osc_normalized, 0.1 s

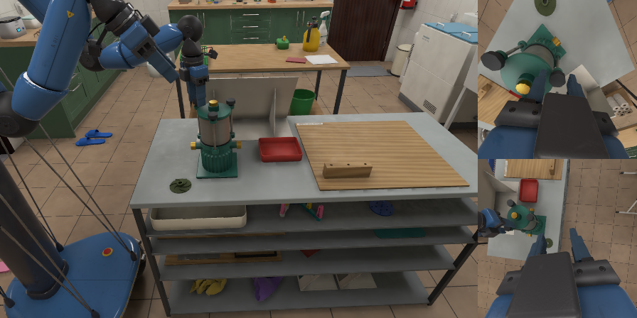R 569 -61 450, 54 17 -82, 30 -95 0, 49. L 584 191 261, 0 0 -100, -63 78 0, 43. Base. Camera 729 -718 682, -1 80 -59, 100 0 -1

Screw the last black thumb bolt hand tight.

[0.000, 0.000, 0.000, 0.000, 0.000, 0.000, -0.03, -0.001, -0.001, 0.004, 0.000, 0.000, 0.325, 0.08, 0.000, 0.000, 0.000]
